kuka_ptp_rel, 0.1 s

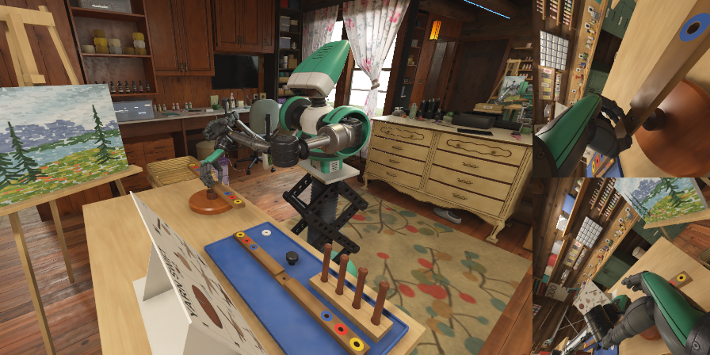R joints 20 41 5 125 -92 54 -107, 483 -136 288, 2 100 -3, 98 -3 -21, 96, tips 15 -12 123, 21 106 124, 4 106 125, -13 107 122, -28 104 102. L joints 92 13 -87 87 41 -109 67, 552 52 107, -8 47 -88, -98 -19 -1, 30, tips 16 -24 124, 22 -69 126, 4 -70 126, -12 -59 120, -28 -65 109. Torso joints 231. Base. Camera 707 1015 536, -34 -86 -39, -93 37 1

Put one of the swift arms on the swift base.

L: PTP_REL {A1 -0.09, A2 -0.01, A3 -0.04, A4 -0.01, A5 -0.07, A6 0.05, A7 0.05}
L: GRIP(15.1)
